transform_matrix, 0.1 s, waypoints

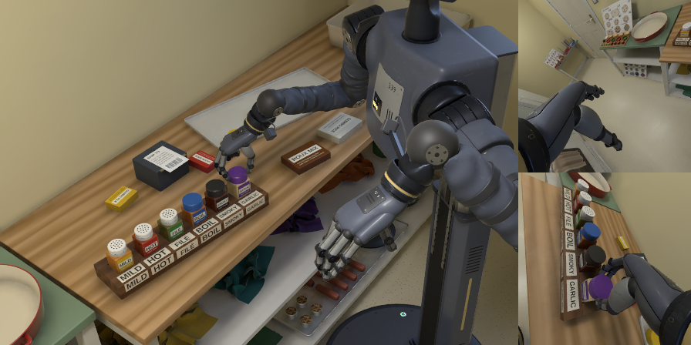R 410 -285 111, 1 0 -100, 99 -14 0, 43, tips 9 16 124, 26 74 125, 7 76 125, -10 43 56, -22 42 51. L 373 441 463, 0 0 -100, -100 0 0, 96, tips 15 12 123, 21 -106 124, 4 -106 125, -13 -107 122, -28 -104 102. Base. Camera 692 1163 1238, -18 -77 -61, -96 28 -6
right matrix: 0.141 0.990 0.005 0.410 0.990 -0.141 0.004 -0.285 0.005 0.004 -1.000 0.111; gripper: 0.043; thumb: 0.009 0.016 0.124; index: 0.026 0.074 0.125; middle: 0.007 0.076 0.125; ring: -0.010 0.043 0.056; little: -0.022 0.042 0.051
left matrix: -0.001 -1.000 0.001 0.373 -1.000 0.001 -0.001 0.441 0.001 -0.001 -1.000 0.463; gripper: 0.096; thumb: 0.015 0.012 0.123; index: 0.021 -0.106 0.124; middle: 0.004 -0.106 0.125; ring: -0.013 -0.107 0.122; little: -0.028 -0.104 0.102
base: 0.000 0.000 0.000

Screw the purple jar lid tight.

right matrix: 0.156 0.988 0.003 0.410 0.988 -0.156 0.001 -0.287 0.001 0.002 -1.000 0.109; gripper: 0.030; thumb: 0.008 0.016 0.124; index: 0.026 0.075 0.125; middle: 0.007 0.077 0.125; ring: -0.011 0.042 0.056; little: -0.022 0.041 0.051
base: 0.000 0.000 0.001
